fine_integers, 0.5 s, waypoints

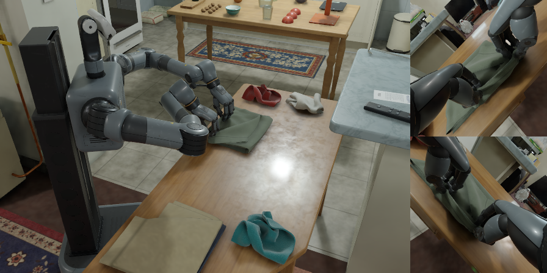R 472 53 757, -1 -1 -100, 95 -31 0, 0, tips 18 45 120, 25 60 125, 6 60 125, -13 53 121. L 547 166 755, 1 -1 -100, -69 72 -1, 0, tips 18 -48 119, 25 -61 125, 6 -58 124, -13 -53 121. Base. Camera 307 -1277 1657, 9 82 -57, 99 -12 -1
47171,5332,75668,25404,18412,-147,0,1845,4471,12048,2470,6037,12508,560,5958,12501,-1306,5264,12140,54749,16613,75493,-11685,29139,-205,0,1817,-4770,11927,2472,-6066,12506,560,-5819,12448,-1312,-5329,12148,0,0,0

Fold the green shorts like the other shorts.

47147,5321,75732,25336,18427,-151,0,2070,6682,10912,2279,4028,11689,560,4880,11977,-1328,5298,12117,54754,16562,75066,-11699,29131,-190,0,2052,-6617,10896,2282,-4106,11705,560,-4936,11997,-1335,-5380,12136,2,0,1
